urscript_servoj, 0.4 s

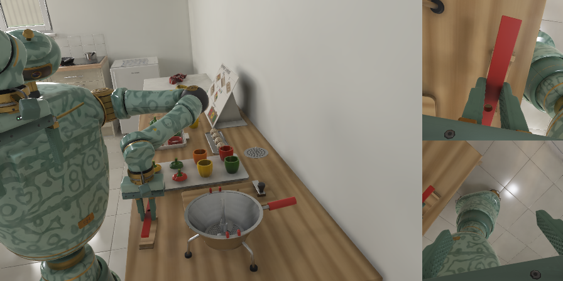R joints 136 51 -86 114 -107 142 -165, 345 -225 1254, 0 0 -100, 0 -100 0, 110. L joints 100 23 -100 122 117 -96 68, 352 51 966, 1 -1 -100, -86 -50 0, 19. Torso joints 329. Base. Camera 880 -531 1521, -43 81 -40, 89 45 -6
servoj([2.3746, 0.8930, -1.4953, 1.9856, -1.8751, 2.4795, -2.8802]) # right
rq_move(0) # right
servoj([1.7536, 0.4090, -1.7438, 2.1287, 2.0361, -1.6821, 1.1865]) # left
rq_move(211) # left
set_torso([0.329])
set_base([0.000, 0.000, 0.0000])

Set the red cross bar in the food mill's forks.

servoj([2.3787, 0.8928, -1.4960, 1.9833, -1.8753, 2.4826, -2.8837]) # right
servoj([1.8778, 0.4004, -1.6638, 1.8605, 2.2867, -1.8042, 1.0277]) # left
rq_move(232) # left
set_torso([0.328])
set_base([0.000, 0.000, -0.0005])
